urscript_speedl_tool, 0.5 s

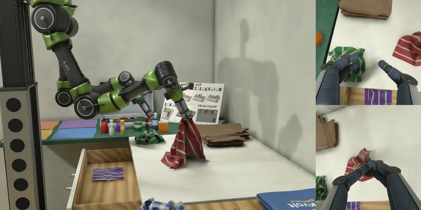R 115 296 1436, 41 90 16, 7 14 -99, 0, tips 0 -8 145, 12 6 147, -12 5 146. L -44 363 1779, 52 85 7, 14 0 -99, 45, tips 0 32 145, 12 -30 147, -12 -30 147. Base. Camera 1326, 0 17 99, 100 2 0

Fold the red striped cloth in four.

speedl(in_tool([-0.101, 0.059, -0.007, -0.17, -0.06, 0.09]), a=5) # right
rq_move(254) # right
set_thumb([0.000, 0.000, 0.000]) # right
set_index([0.000, 0.000, 0.000]) # right
set_middle([0.000, 0.000, 0.000]) # right
speedl(in_tool([0.000, 0.000, 0.000, 0.00, 0.00, 0.00]), a=5) # left
rq_move(164) # left
set_thumb([0.000, 0.000, 0.000]) # left
set_index([0.000, 0.000, 0.000]) # left
set_middle([0.000, 0.000, 0.000]) # left
set_base([0.000, 0.000, 0.000])
